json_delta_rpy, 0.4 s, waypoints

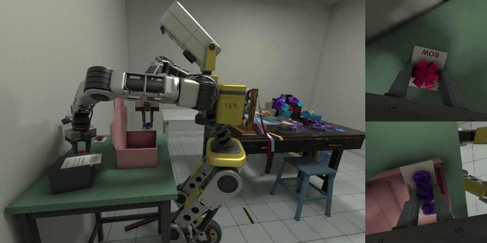R 312 13 930, 0 -1 -100, -96 -30 0, 24. L 577 156 816, 16 -6 -98, -36 -93 0, 45. Base. Camera 23 772 1169, 14 -95 -26, -99 -16 4

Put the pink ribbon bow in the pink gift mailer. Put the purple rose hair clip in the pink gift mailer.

{"right": {"position": {"x": -7.3, "y": 38.5, "z": -11.2}, "rotation": {"roll": 0.2, "pitch": 0.0, "yaw": 0.2}, "grip": 0.19}, "left": {"position": {"x": -0.1, "y": -0.2, "z": 0.1}, "rotation": {"roll": -0.1, "pitch": 0.0, "yaw": -0.3}, "grip": 0.38}}
